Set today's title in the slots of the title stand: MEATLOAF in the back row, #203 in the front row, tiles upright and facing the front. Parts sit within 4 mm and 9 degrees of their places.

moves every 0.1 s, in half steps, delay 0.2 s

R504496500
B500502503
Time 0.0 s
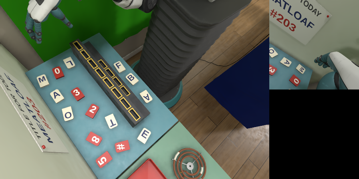C567 R441615348500600500422500438096t515488623i521606624m504606625r487607622l472604602e518608395

B501506512
B501512525
B501519537
B501525548
R506496494 B502530557
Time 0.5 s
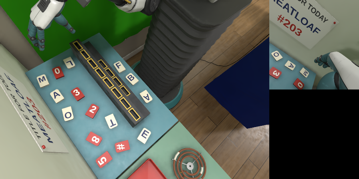C567 R446615339501600500425500434096t515488623i521606624m504606625r487607622l472604602e520608391

B502534565
B502538573
B501540578
B501541580
B501541579
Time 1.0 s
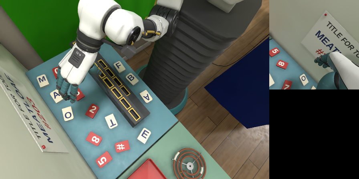C567 R478615296500600500442500419096t515488623i521606624m504606625r487607622l472604602e536608365

B501540578
B501538574
B501535567
B502531560
B502527552
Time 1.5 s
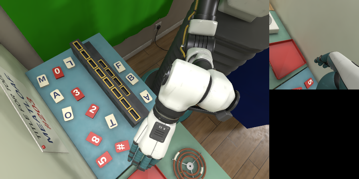C567 R529615256500600500467500406096t515488623i521606624m504606625r487607622l472604602e565608339

B501521540
B501515528
B501508516
hold
hold
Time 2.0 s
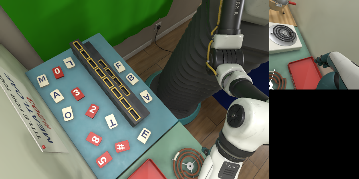C567 R561615241500600500482500402096t515488623i521606624m504606625r487607622l472604602e586608327

hold
hold
hold
hold
Rm500499500
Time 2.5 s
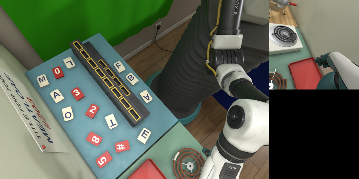C567 R560615241500600500482500402096t515488623i521606624m504606625r487607622l472604602e587608327

Ri498500500m500488501r500494501l500499500
Ri496500500m500457488r500467498l502482507
Ri495500500m501443464r502439474l505451500
Rm502458455r502446453l507438474
Ri498500500m502482467r504472453l505458454
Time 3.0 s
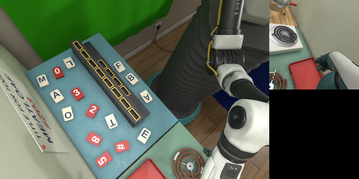C567 R561615240500600500482500402086t515488623i518605624m504574619r487582622l473592607e587608327

Rr502494474l503486462
Rm500498493r500499492l500501483
Rr500500495l501501494
R492504505502504502500t500510501i500490501m500500497
R469520510506512504500t500512501i500489501l500500498
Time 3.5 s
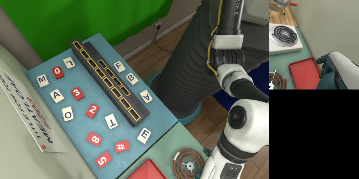C567 R561615240500600500482500402071t515488623i515605624m506543576r490540570l478539563e587608327

R441540518511522509500t500514501i500486501l500500499
R414554526513534511500t500512500i500487500
R395560532515542515500t500513500i500487500
R387560536513544519500t500507500i500495500
R393552538512540521500t500508500i500493500m500500499r500501499l500500499
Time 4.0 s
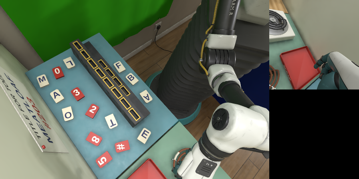C567 R550622244496600507469505405047t515504625i515588625m506544574r490540567l479539560e581611328

R405546537511536519500t500502500i500497500m500500499r500500499l500500499
R423536532507530517500t500503500m500500501l501500500
R446526526505522512500t500508499i500491499m500500499r500500499l501500500
R469516518503514508500t500501500i499500500m500500501r500500501
R487504509t500499500i500502500
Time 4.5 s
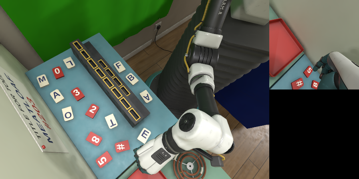C567 R522636253485597520437507423032t515514624i515579625m506543574r490540566l479539559e570614333

Rm500500501
R502496502
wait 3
R504496502
R506494502
hold
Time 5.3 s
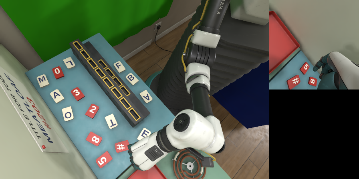C567 R519638255484596522434506425031t515515624i515579625m506543575r490540567l479539559e568615334

hold
hold
R483510511502508504500
R460524523503516508500
R431540537505524514500
R412546546505528518500
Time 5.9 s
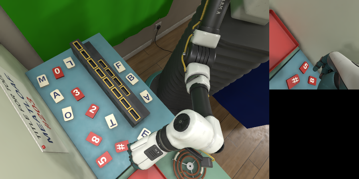C567 R517639256483596523431506428031t515515624i515579625m506543575r490540567l479539559e568615334

R409556557508530523500
R421562566510530523500
R446576572515526519500
R471584570517520513500r500500499
R492586560517514507500
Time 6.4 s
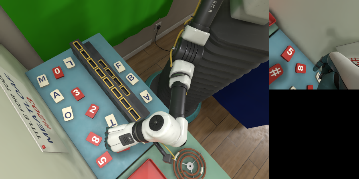C567 R497653270475590535416498446031t515515624i515579625m506543575r490540567l479539559e559617340

R502576548516508503500
R506558531510504501500
R507540517506502500500
R506520506
hold
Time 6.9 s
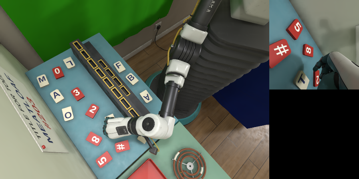C567 R495672282475584548411500454031t515515624i515579625m506543575r490540566l479539559e559620344

hold
hold
R498504500498500500500t500497500i500503500
R496512498
R498516498
R500516500
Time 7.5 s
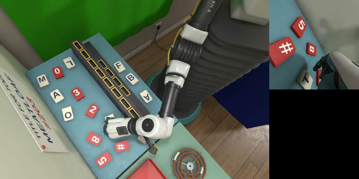C567 R495675282475584548411500454033t515513624i515580625m506543575r490540566l479539559e559620343

R502516502
R502514502
R504508502
R502504500
hold
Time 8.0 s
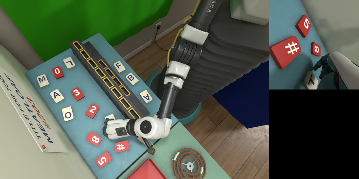C567 R494680282475584548411500455035t515512624i515581625m506543575r490540566l479539559e559619342

hold
hold
Rt501506500i500495500
hold
Ri500495500
Rt501504500i500495500
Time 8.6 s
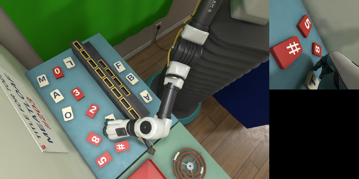C567 R494680282475584548411500454033t514514624i515579625m506543575r490540566l479539559e559618341

Rt501504500
Rt501504500i500495500
Rt501504500i500496500
Rt501504500i500496500
Rt501505500i500495500
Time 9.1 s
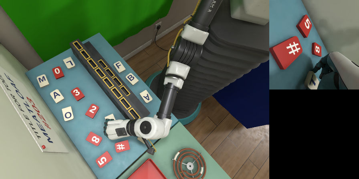C567 R494680282475584548411500454025t514518624i515573625m506543575r490540566l479539559e559618341

Rt501500500i501500500
Rt501504499i501496499m500500499
Rt501509498i501491498m500500497r500500498l500500498
Rt501512498i501488498r500500497
Rm500500497r500500497l500500497
R504486502m500500497r500500497
R502468504498502500500m500500497r500500497l501501498
R490442505488508505500t501509499i501491498m500500497r500500497l501501498
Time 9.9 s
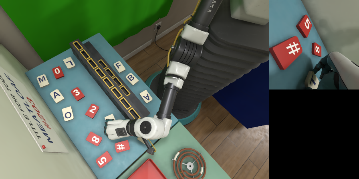C567 R494680282475584548411500454021t514521624i515571625m506544571r490540563l479539556e559618341

R471420514473520514500t501506499i501494499m500500497r500500497l500501498
R458410523456530523500t501505499i501496499m500500497r500501498l500500498
R455412535446536526500i501495499m500501498l500501499
R463422541438538525500t500507499i501493499r499502499
R470430546434538525500t500508499i501492499m500501499l500501499
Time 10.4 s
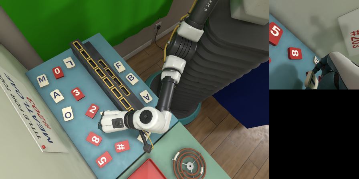C567 R488665284472590533406482470022t515520624i515571625m506544566r491540559l479540553e556622349

R482438553432538523500t500509499i501491499m500500498r499501499
R494444560432536521500t501510499i501490498m500500498r500501498l500500499
R503452564432534519500t501511498i501489497l500500499
R511460569431532515500
R517468573431530511500t501512498r500501499
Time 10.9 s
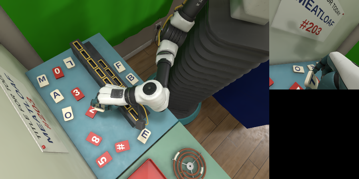C567 R482649295458590490410460518022t515520624i515571625m506545564r490542557l478541552e552628369

R522474580433530509500
R526482584435530505500
R528492584438530501500
R526504580444526500500
R521512572454524499500
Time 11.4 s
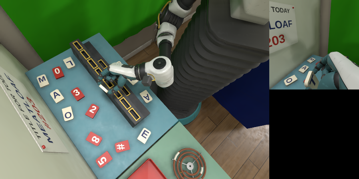C567 R486643312445572458422473557022t515520624i515571625m506545563r490543556l478542551e552629393

R512520553466518497500t500508499i501493499
R504524530478512498500t500505499i500496499r500500501
R499520512490508499500m500500502r500499502l501500501
Rl501499502
R500500498i501495500m500500502r500499502
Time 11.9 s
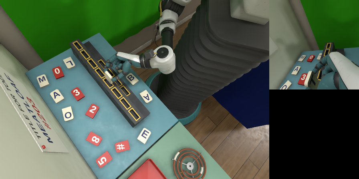C567 R489646327437554445434499575022t514520624i515571625m506545563r490543557l478542551e554626410

hold
hold
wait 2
R502498496
R500498494
hold
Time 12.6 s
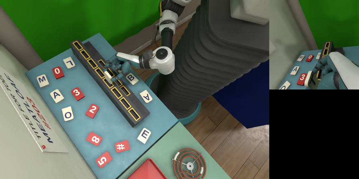C567 R489647328436555446435500576022t514520624i515572626m506545566r490541559l479541553e554626410

hold
hold
R504504496
R504510494502500502500
R502516494
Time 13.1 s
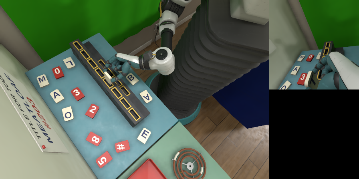C567 R489647327436555446435500576022t514520624i515572626m506545566r490541559l479541553e554627410

R502520498500502502500
R502520498
R502518498
R502510498
R502506498
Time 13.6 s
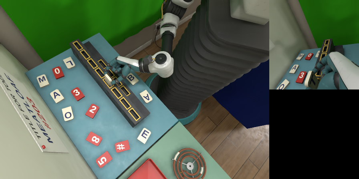C567 R489652326435554447436499577022t514521624i515572626m506545566r490541559l479541553e556628408

hold
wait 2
Rt500502500i500497500
Rt500499500i500499500
Rt500498500i500502500
Rt500496500i500504500
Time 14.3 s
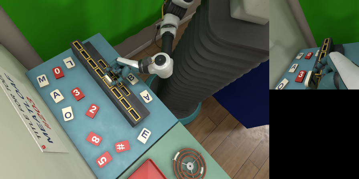C567 R489654326435554447436499577022t514521624i515572626m506545566r490541559l479541553e557628408

Rt500495500i500507500m500500502r500500502l500500502
Rt501497500i500505500m500499505r500498503l500499504
Ri500502499m500500506r500498503l500499504
Rm500499505r500499503l500499503
R510490507502500500500m500500503
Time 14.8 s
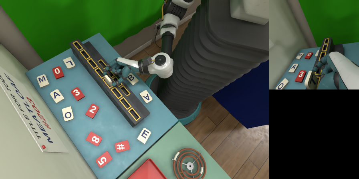C567 R489654326435554446436499577030t514516624i515578626m506544567r490541560l479540555e557628408

R525478520502504498500m500500502r500500502l500500502
R539476517505512488500r500500502
R547484493510524473500
R551494456515524461500r500501501
R558502422514516453500
